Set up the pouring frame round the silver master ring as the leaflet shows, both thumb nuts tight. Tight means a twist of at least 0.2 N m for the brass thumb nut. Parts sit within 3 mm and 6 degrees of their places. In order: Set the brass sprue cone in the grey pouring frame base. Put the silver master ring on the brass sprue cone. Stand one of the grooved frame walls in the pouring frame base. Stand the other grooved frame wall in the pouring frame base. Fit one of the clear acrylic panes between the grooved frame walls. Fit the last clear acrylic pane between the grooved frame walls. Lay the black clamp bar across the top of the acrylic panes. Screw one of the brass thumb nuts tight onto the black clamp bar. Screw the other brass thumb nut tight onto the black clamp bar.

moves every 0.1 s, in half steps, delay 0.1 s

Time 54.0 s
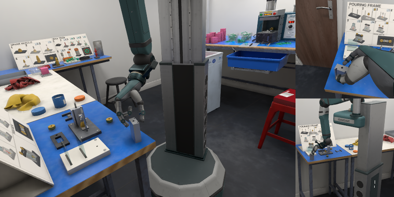C524 R480576380525580445408501460015t516525624i516567624m506543574e489448416

Rt499501501i499500501m500500501
Rt500496501i499504501m500500501
Rt500501500i500499500m500500498
Rt500503500i500497500m500500497
Rt500504500m500500501
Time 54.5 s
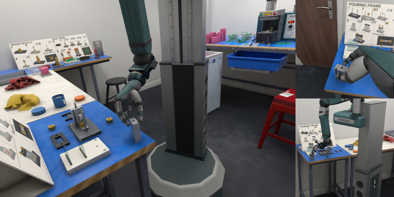C524 R480576380525580445408500460013t515527624i516566625m506543573e489448416

R500500498507494503500t500504500i500497500
R499498496514488507500t500504500i500497500
R499496494523478513500t500499500i500497500
R501496494531470518500t500501500i500499500m500500499
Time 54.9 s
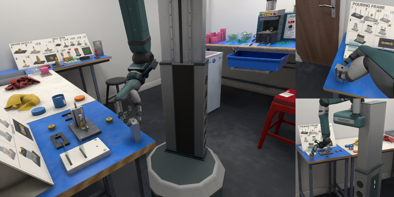C524 R480576380524586454412500453009t516530624i516563625m507543574e489445416

R502496491533462521500t500503499i500498499m500500497
R502496491534456525500t500505499i500497499
R502496491531452528500m500500497
R505496493529450529500m500500497
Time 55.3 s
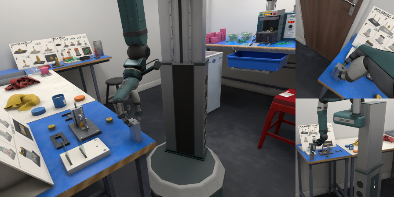C524 R480576379519596479427500432008t515530624i515563625m507543572e489439415

R507498494525448529500
R507498494521448530500m500500498
R507498494516448533500
R507500496514446534500
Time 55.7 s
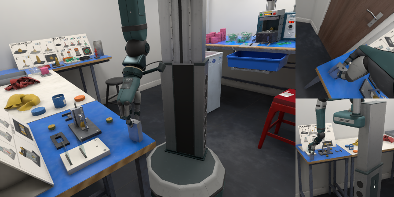C524 R480576379498600501461500408008t515531624i515563625m507544569e492435413

R510500498510446537500
R510500500506448538500
R509502502502450538500
R509502502501452541500
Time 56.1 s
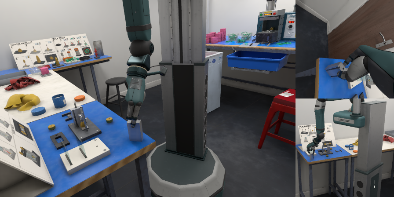C524 R481576379474597501494500400008t515531624i515563625m507544568e494436412

R509504504497454544500
R510504506493456544500
R508504507488460548500
R506506507484464549500
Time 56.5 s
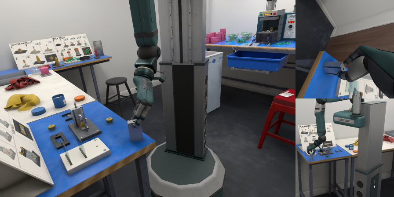C524 R481576379447584486526500404008t515531624i515563625m507544568e497440411

R506506507481470545500
R506506507482476541500
R503506505486484532500
R500504502490490521500
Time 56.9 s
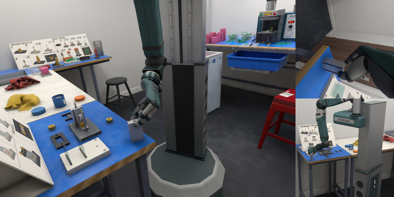C524 R482576379430561464545500411008t515531624i515563625m507544568e500451413

R500502502494496510500
hold
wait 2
Rt499502500i500498500
Rt501500500i500499500
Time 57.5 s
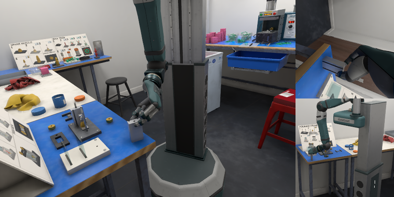C524 R482576379427555460548500412008t515531624i515564625m507544568e501456414

Rt500498500i500502500
Rt500495500i500504500
Rt500489500i500511500m500500502
Rt500482500i500517500
Rm500499503
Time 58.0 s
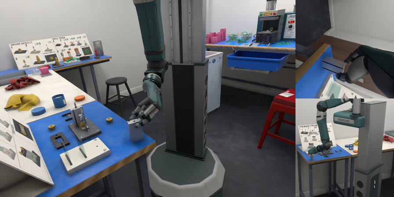C524 R482576379427555460548500412020t515523624i515572626m507543569e501456414

Rm500500504
hold
hold
hold
hold
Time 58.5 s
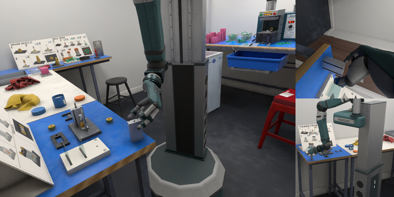C524 R482576379427555460548500412037t515511624i515582625m507543574e501456414

R500492500
R500478500
R500470500500502498500
R500474500496506491500
R498482498493512479500
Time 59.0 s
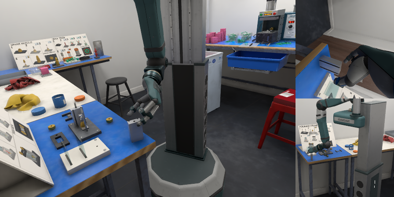C524 R482572379427556460547499412037t515511624i515582625m507543574e500451412

R495484497490520465500
R496486499488528454500
R494484499484534444500
R494486499481538441500
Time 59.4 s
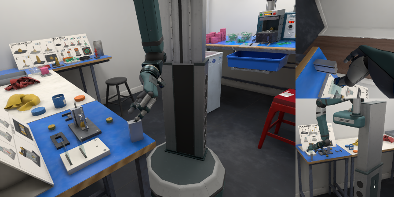C524 R482569379439572466530481406037t515511624i515582625m507543574e498446412

R494486499480540439500
R492488502481540441500
R492488502481540441500
R492488502479542441500
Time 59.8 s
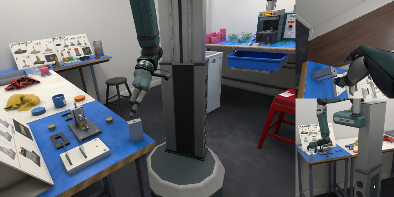C524 R481567379461587469495465407037t515511624i515582625m507543574e495443413

R492490502479542441500
R490492502479542441500
R489496505477542444500
R489500506477544444500
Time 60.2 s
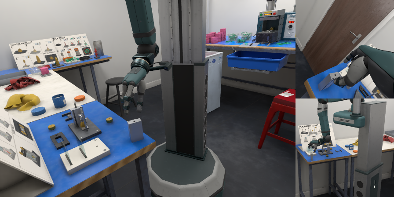C524 R481566379490592463453463420037t515511624i515582625m507543574e492440414

R491506506477542444500
R493510506477542444500
R493514506476542446500
R493514506479538451500
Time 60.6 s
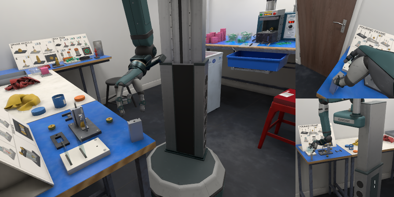C524 R480566380515582445416481448037t515511624i515582625m507543574e489444416

R495512503483530461500
R498514502488520474500
R498518502493512485500
R498516502
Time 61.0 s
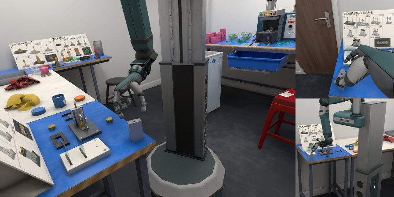C524 R480569380523571433406498466037t515511624i515582625m507543574e489447416

hold
hold
hold
R500502500498502498500t500504500i500497500
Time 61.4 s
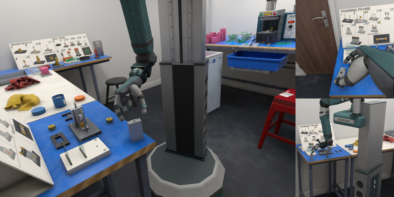C524 R480571380523570432405500468037t515511624i515582625m507543574e489449417

R500504498493502497500t500508500i500493500m500500498
R502506500491504498500t500503500i500498500m499500500
R502508502489504498500t500499500i500502500
R500512500491504498500i500503500
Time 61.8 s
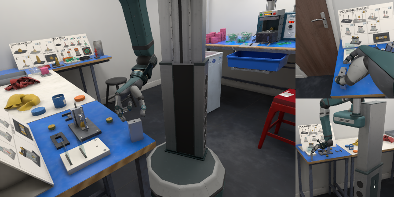C524 R480572380523565428405500470032t515515624i515579625m506543573e489452417

R500518500493504497500m500500501
R500522500496502499500
R500522500
R498514500
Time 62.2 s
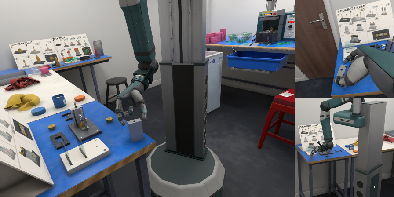C524 R480576380522563425404500471034t515513624i515580625m506543574e490458419

hold
hold
hold
Rt500505500i500495500
hold
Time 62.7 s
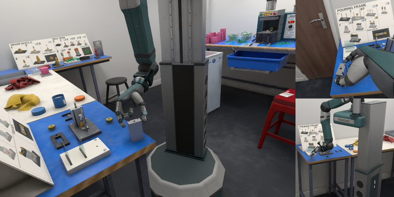C524 R480576380522563425404500472033t515514624i515579625m506543574e490458419

Rt500505500i500495500
Rt500504500i500495500
Rt500499500i500495500
Ri500495500
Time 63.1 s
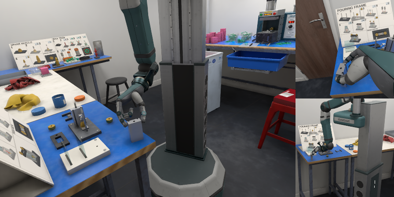C524 R480576380522563425404500472026t515518624i515574625m506543574e490458419

Rt500502500i500498500
Rt501510499i501492499m500500498
Rt501516498i501487497m500500497
Rt501516497i502485496m500500497
Rt501517497i502483496m500500497
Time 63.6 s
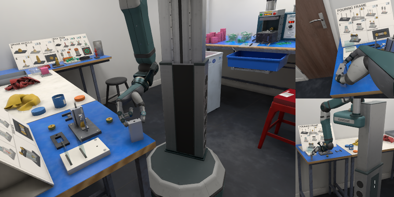C524 R480576380522563425404500472023t515519625i515571625m506543572e490458419

Rm500500497
R500492500m500500497
R500476500m500500497
R492456500500502500500
R478436503500506500500m500500497
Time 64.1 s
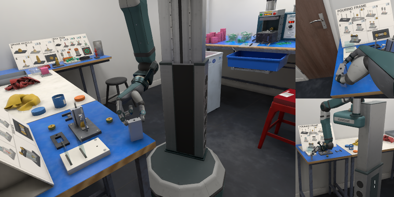C524 R480573380522563425404500472023t515519625i516571625m506544567e489454418

R459426507500510500500
R439424513500514500500t502518496m500500497
R426430518500518500500
R419438522498520500500
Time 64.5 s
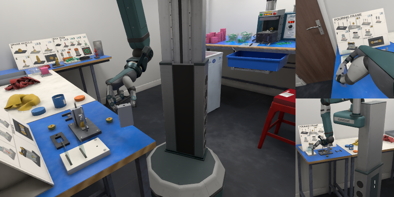C524 R470558382516563424402500479023t515519625i516571625m506544564e481439419

R414446527498520500500m500502499
R411452532500520500500
R410460536500520500500
R411468540500520500500
